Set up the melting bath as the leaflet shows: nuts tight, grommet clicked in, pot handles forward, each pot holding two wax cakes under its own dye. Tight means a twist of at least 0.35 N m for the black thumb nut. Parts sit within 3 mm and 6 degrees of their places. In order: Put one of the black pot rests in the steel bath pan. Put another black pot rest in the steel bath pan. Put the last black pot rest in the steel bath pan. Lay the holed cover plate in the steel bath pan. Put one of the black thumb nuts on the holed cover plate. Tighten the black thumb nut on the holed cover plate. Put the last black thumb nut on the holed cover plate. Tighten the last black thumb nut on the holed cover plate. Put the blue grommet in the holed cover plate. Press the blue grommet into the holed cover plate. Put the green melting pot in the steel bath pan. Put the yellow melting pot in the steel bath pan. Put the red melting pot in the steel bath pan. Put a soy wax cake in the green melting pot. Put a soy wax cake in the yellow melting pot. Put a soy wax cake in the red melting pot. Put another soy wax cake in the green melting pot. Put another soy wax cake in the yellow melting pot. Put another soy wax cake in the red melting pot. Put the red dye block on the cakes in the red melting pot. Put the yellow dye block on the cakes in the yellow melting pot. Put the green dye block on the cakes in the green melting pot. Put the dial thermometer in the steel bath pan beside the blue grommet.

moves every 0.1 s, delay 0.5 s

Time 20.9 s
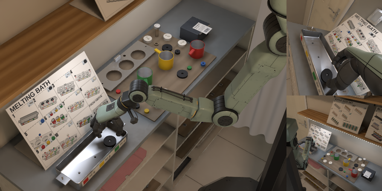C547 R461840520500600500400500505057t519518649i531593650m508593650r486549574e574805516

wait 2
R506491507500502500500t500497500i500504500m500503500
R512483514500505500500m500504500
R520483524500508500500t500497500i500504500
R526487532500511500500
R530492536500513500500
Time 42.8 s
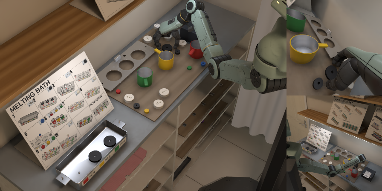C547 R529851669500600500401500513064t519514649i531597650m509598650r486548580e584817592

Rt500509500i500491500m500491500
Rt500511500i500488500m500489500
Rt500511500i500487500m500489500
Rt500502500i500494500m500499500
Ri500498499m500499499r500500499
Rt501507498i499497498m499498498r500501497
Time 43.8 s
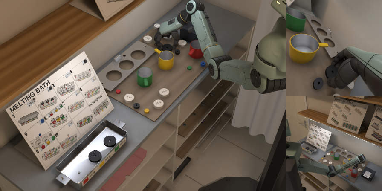C547 R529851669500600500401500513047t519521649i531587651m509588651r486548580e584817591

R499473498i500494499r500500497
R497461493500501500500r500501497
R493458486r500501497
R487465474500502500500
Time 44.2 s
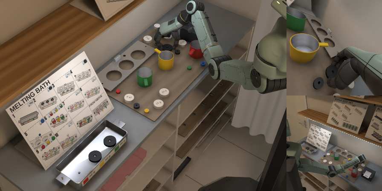C547 R529851669500600500401500513047t519522649i530587650m508588649r486548576e584817591

R481476462500502500500r500501497
R478489454499502500500
R476497451499503500500
R475500450499503500500r500501498
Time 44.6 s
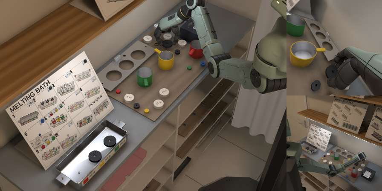C547 R528841668500600500401500514046t519522648i531587650m508588650r486548573e583815592

R475500450499503500500
R476501450499503500500
R476501450499503500500
R476500450499502499500
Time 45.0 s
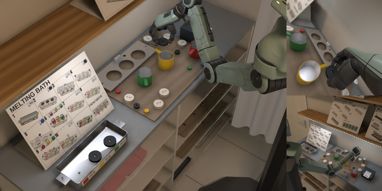C547 R521830653500600501401500517046t519522648i531587650m508588650r486550569e578820587

R476500450499502499500
R475500450499503500500
R475500450499503500500
R476500451500503500500
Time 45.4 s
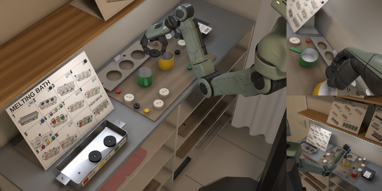C547 R510830632500600501403499522046t519522648i531587650m508588650r486551568e572830574

R476500451
R476500450499501500500
R476500450
R476500451
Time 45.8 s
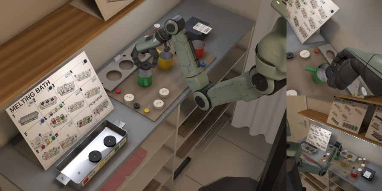C547 R498830610500600500404500527046t519522648i531587650m508588650r486551567e566835562

R476500451500498501500
R476500451500497501500
R476500451499496500500
R476500451499494500500
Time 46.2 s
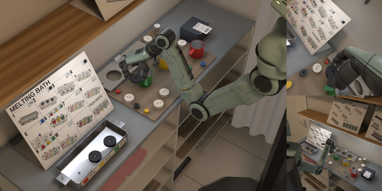C547 R487830588500600500405500530046t519522648i531587650m508588650r486551567e561838550

R476500451500493500500
R476499450500493500500
R476499450500493501500
R476500451499493501500
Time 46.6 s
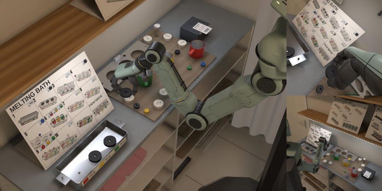C547 R476830567500600500404500528046t519522648i531587650m508588650r486551567e555839539

R476500451499493501500
R476499451500493501500
R477500451500493500500
R476499451499493501500t500510499i499494499r500501500
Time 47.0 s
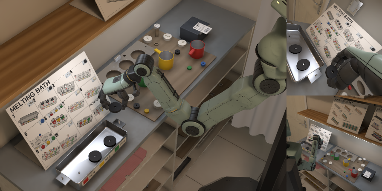C547 R465830545501600500402501519046t519522648i531587650m508588650r486551567e549837529

R476500451499493501500
R476500451500493501500
R476500451500493501500
R477503452499493501500
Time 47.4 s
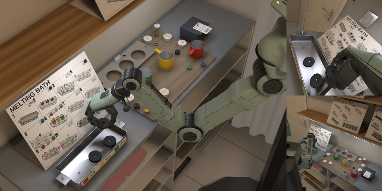C547 R454830523500600500400500508046t519522648i531587650m508588650r486551567e543834520

R478507456499493501500
R484513468499495501500
R491516482
R496511494499499501500
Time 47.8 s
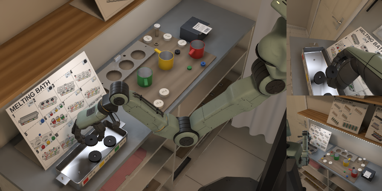C547 R443830502501600500400501498046t519521648i531586650m508587650r486552567e537829510

R499504499
hold
hold
hold
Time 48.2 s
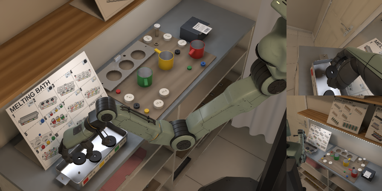C547 R433833483501600500401501488046t519521649i531586650m508587650r486552567e532824502

hold
hold
R500512501501500500500
R499524501
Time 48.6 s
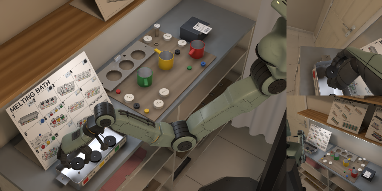C547 R432836481500600499401500487046t519521649i531586650m508587650r486552567e533825502

R500529500
R500527500
R500522500
R500513500
R501506500
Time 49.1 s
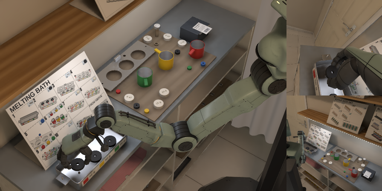C547 R432840482500600500401500487046t519521649i531586650m508587650r486552567e534825502

hold
R500500500
hold
Rt500508499i499496499m501497499
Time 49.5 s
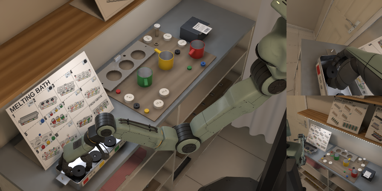C547 R432850482500600500401500487046t519521649i531586650m508587650r486552567e538829503

R500499500t500503500i500499500m500499500
Rt500499500i500501500m500501500
R500498500
R500497500t500499500i500501500m500501500
R500493500t500499500i500501500m500501500
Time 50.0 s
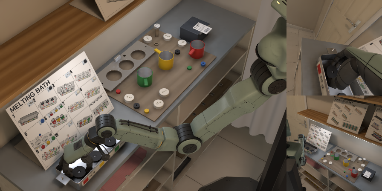C547 R432851482500600500401500487046t519521649i531586650m508587650r486552567e538830503

R500488500t500497500i500503500m500503500
R500480500t501498500i500506500m500505500r500498505
R500475500t501499500i500505500m500504500r500497508
R500477500r500497508
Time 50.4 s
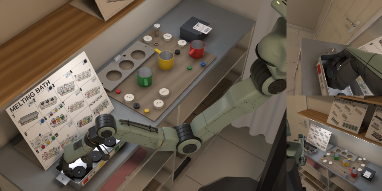C547 R432851482500600500401500487049t519520649i531588650m508589650r486552567e538830503

R500484500t500501500r500499506
R500492500r500500505
R500497500r500500503
Rr500500502
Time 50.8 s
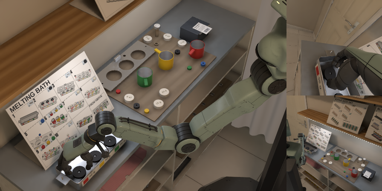C547 R432846482500600500401500487054t519518649i531591650m508591650r486551568e537828502

hold
hold
hold
hold
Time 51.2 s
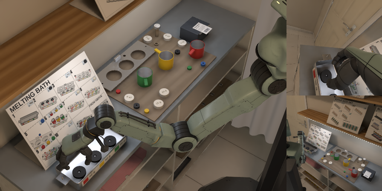C547 R432838482500600500401500487056t519518649i531593650m508594650r486549578e534825502

R504493510500502500500t500504500i500497500m500497500
R509486521500503501500t500507500i500493500m500493500
R513486532500505501500t500510500i500490500m500490500
R517491541500506501500t500511500i500489500m500489500
R519495545499506501500t500510500i500489500m500489500
R520498547500507501500t500504500i500495500m500495500
R521499548500507501500t500503500i500496500m500496500
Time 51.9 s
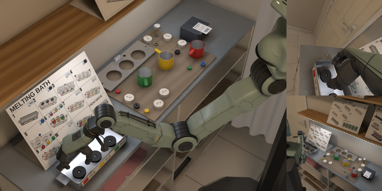C547 R433837483500600500401500488055t519519649i531593650m508593650r486549579e534826502

R521500549500507501500t500500499i500499500m500499500
R520500549501507501500t500504499i499497499m500497499r500500499
R520501549501507501500t500502500i500499500m500499500r500499500
R521501549501507501500i500499500m500499500
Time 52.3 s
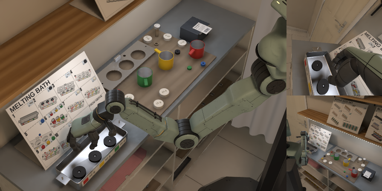C547 R440832499497600500400497496030t520531649i531580650m508581650r486549579e538830510

R521500549500507501500t500504499i500498499m500498499r500500498
R521500549500507501500t500499500i500501500m500501500r500500501
R520500549501507501500t500500501
R521501548501507501500t500498501i500502501
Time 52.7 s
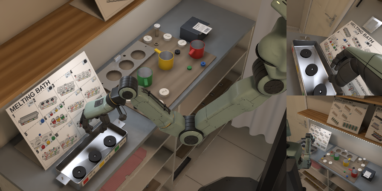C547 R449832520494600500400494507024t520534648i531577650m508577650r486549579e545836518

R521500548501507502500
R521500548501507502500
R520500549501508501500
R518500549501508501500
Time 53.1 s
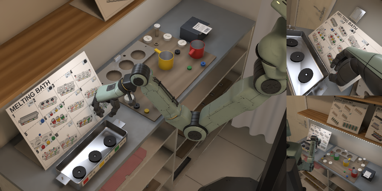C547 R459832542492600501402492518019t520537648i530575649m508575649r486548578e552840527

R515500549501507501500
R511500551501507501500
R507500552501507502500
R502500552502507502500
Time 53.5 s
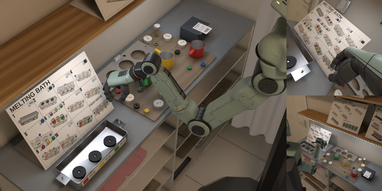C547 R469832563489599503405488528022t520535649i531577650m508577650r486548580e558842535

R497500552502507502500
R492499551502507502500
R489500550501507502500
R486500550502507502500
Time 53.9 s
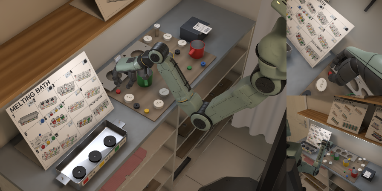C547 R476832585488599505409487538022t520535649i531577650m508577650r486548580e562842543

R485499550502507502500
R485499549502507502500
R486500547502507502500
R489500538502505502500
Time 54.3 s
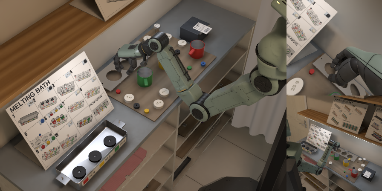C547 R475832608485599508413484547023t520535649i531577650m508577650r486548580e561838553

R491499526502503502500
R495499512502502501500
hold
R499499499
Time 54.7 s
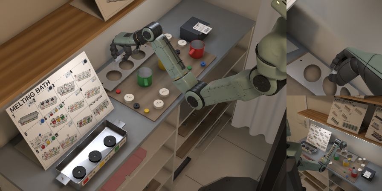C547 R470832631485598510419482556023t520535649i531577650m508577650r486548580e557829563

hold
hold
hold
hold
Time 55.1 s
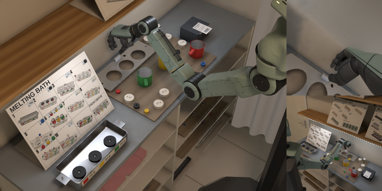C547 R466832644484598512422480560023t520535649i531577650m508577650r486548580e555824568

R499510499
R499520499
R500525499
R500526500
R500521500
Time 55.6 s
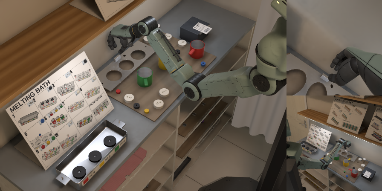C547 R466832643484598513423479560023t520535649i531577650m508577650r486548580e555824568

R500515500
R500508499
hold
hold
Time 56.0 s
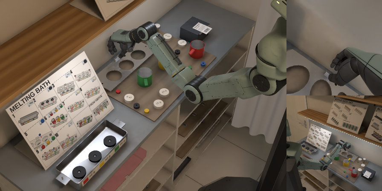C547 R466841643484598513423479560023t520535649i531577650m508577650r486548580e556826566

hold
Rt500504500i500496500m500497500
Rt500506500i500495500m500495500
Ri500495500
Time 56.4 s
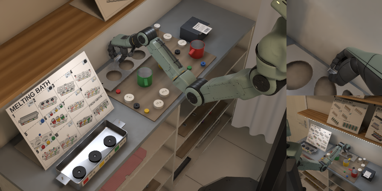C547 R466846643484598513423479560022t520535649i531577650m508577650r486548580e557828565

Rt500501500i500495500m500495500
Rt500502499i500499500m499500500
Rt501515495i499493497m500494497r500501498
Rt503530489i498487495m499489494r500500496
Rt504539483i497482492m499483491
R500493501i497482493m499484492r500500496
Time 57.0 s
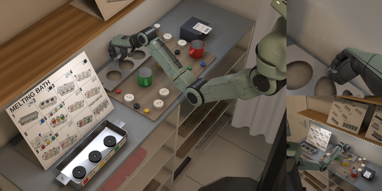C547 R466846643484598513423479560016t520538649i531573650m508573650r486548580e557829564

R500481501m499483492r500500497
R500470500t505539483m499485494r500500497
R500464499500500500500t505534485i497484494m499486494r500501497
R502465498497500496500
R504474497492500490500t504535483i497485494r500501497
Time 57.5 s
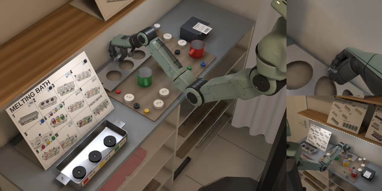C547 R466846643484598513423480560013t520539649i531571650m508572649r486548577e557828565

R508482493490500487500
R513485488490499486500t504536483r500501497
R521490480492499489500
R529495472496500494500
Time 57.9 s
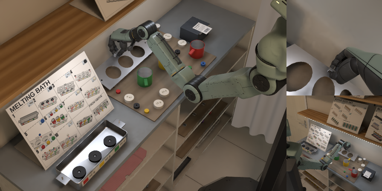C547 R466836643484598513423479560006t520543648i530568649m508568648r486549573e555825567

R534501464r500501498
R533502459499499499500
R527502454
R517502450
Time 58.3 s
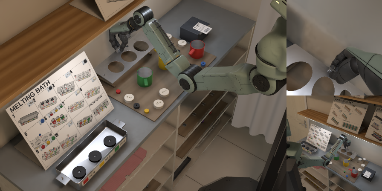C547 R470827640500600500421500561006t520543648i530568649m508568648r486550570e549814573

R505502448
R491501448
R480500450
R474500451
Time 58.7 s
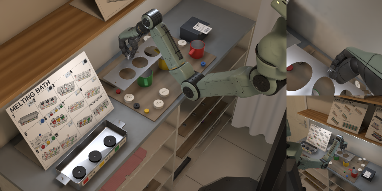C547 R483827625504600497421505561006t520543648i530568649m508568648r486551568e554825566

R472500453
R472499453
R472498453499499499500
R473498453
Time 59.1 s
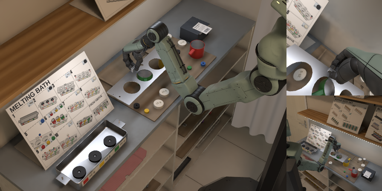C547 R486827603504600497421505560006t519543648i530568649m508568648r486551567e555833555

R474499453
R475499452
R476498451
R476498452
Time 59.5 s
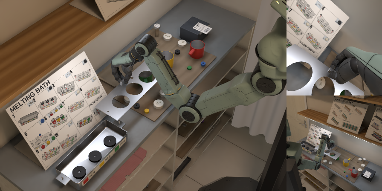C547 R473828582505600496421506560006t520543648i530568649m508568648r486551567e548833544

R476499452
R477499451
R478498451
R477498452
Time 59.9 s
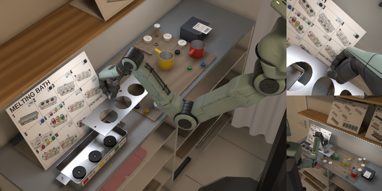C547 R461828561506600496420507560006t520543648i530568649m508568648r486551567e541831533

R477499452
R478500452
R480501457
R485504468
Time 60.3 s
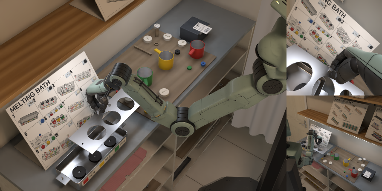C547 R450828540506600496420507560006t520543648i530568649m508568648r486551567e536828521

R491505481
R497503492
hold
hold
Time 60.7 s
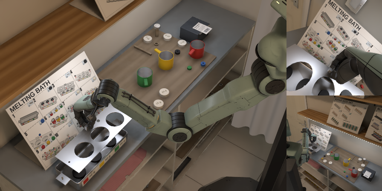C547 R439828519506600496420507560006t520543648i530568649m508568648r486551567e530822510

R500498501i498486494m499489495
hold
hold
hold
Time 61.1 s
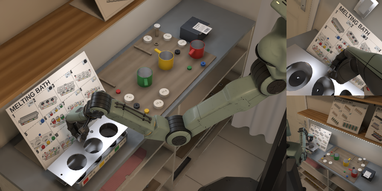C547 R434830509506600496420507560006t520543648i530568649m508568648r486551567e528820505

hold
R501503500499501499500
R501506501
R501505501499500499500
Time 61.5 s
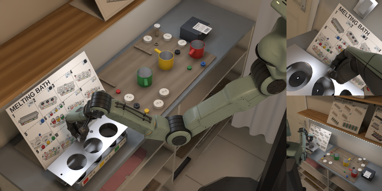C547 R434830509506600496420507560006t520543648i530567649m508568648r486551567e529820505

R501501500499500499500
hold
hold
hold
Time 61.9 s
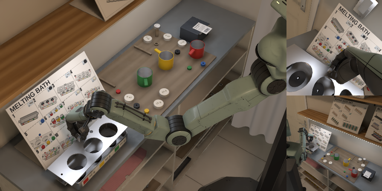C547 R434831509506600496420507560006t520543648i530567649m508568648r486551567e529820505

hold
hold
R500501500
R500504500500500499500
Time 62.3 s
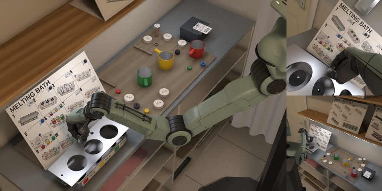C547 R435833509507600495421508560006t520543648i530568649m508568648r486551567e529820505

R500506500
R500506500
R501507500
R501507500
